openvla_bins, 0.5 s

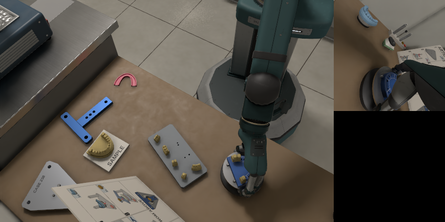R 189 155 779, -19 52 83, 8 85 -52, 91, tips 15 -9 122, 21 102 125, 5 91 125. Camera 797, -9 -52 -85

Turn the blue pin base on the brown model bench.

132 128 127 131 179 147 205 130 128 128 128 128 128 127 129 129
